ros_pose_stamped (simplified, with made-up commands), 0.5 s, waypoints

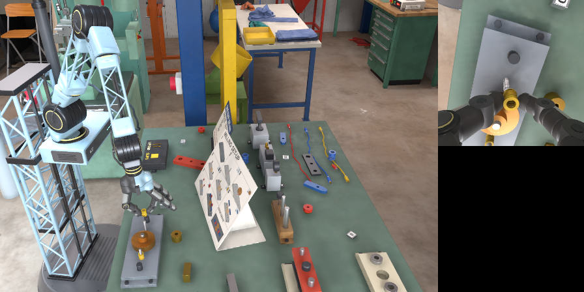R 498 -358 123, 5 2 -100, 92 40 6, 14, tips 0 -20 176, 30 105 171, 0 17 178, -30 109 169. Base. Camera 958 -1434 1103, -13 84 -53, 99 14 -2
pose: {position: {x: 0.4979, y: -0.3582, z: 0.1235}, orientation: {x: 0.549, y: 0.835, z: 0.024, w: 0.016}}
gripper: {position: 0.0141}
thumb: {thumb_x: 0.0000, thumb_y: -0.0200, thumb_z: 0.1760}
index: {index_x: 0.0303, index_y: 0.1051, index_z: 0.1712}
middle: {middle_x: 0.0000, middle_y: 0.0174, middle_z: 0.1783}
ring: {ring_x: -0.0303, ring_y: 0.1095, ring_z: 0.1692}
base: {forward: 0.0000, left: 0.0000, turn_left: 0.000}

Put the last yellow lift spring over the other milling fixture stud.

pose: {position: {x: 0.4984, y: -0.3600, z: 0.1199}, orientation: {x: 0.552, y: 0.833, z: 0.025, w: 0.021}}
gripper: {position: 0.0001}
thumb: {thumb_x: 0.0000, thumb_y: -0.0154, thumb_z: 0.1744}
index: {index_x: 0.0303, index_y: 0.1050, index_z: 0.1713}
middle: {middle_x: 0.0000, middle_y: 0.0099, middle_z: 0.1756}
ring: {ring_x: -0.0303, ring_y: 0.1140, ring_z: 0.1658}
